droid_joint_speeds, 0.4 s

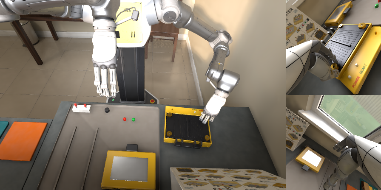R joints 106 40 -67 98 -104 94 -100, 561 38 442, 0 0 -100, 100 0 0, 104, tips 9 -10 133, 25 112 135, 7 113 135, -11 113 131. L joints -14 60 2 124 65 -60 -10, 453 454 66, 0 1 -100, -84 54 1, 18, tips 16 -34 134, 26 -68 135, 7 -68 136, -11 -45 64. Torso joints 722. Base. Camera 949 150 836, -64 -3 -77, -4 100 0

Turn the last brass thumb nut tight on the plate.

[0.00, 0.00, 0.00, 0.01, 0.00, 0.00, 0.00, 0.00, 0.000, 0.000, 0.000, 0.000, 0.000, 0.000, 0.000, 0.000, 0.000, 0.000, 0.000, 0.000, 0.67, 0.27, -0.36, -0.65, 1.35, -0.78, -2.23, 0.97, 0.000, 0.000, 0.000, 0.000, -0.002, 0.001, 0.000, 0.000, 0.000, 0.000, 0.000, 0.000, 0.001, 0.000, 0.000, 0.000]
